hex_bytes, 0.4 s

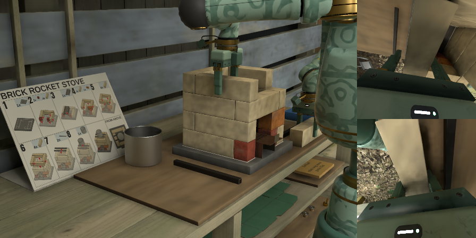R 476 488 1546, 0 100 -1, -79 0 62, 49. L 146 277 1322, 0 100 0, 62 0 79, 76. Base. Camera 528, 0 27 96, 100 0 0

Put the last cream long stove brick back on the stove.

8187FD5CB800800800A6B8067DE5DE8008008004F5800800800
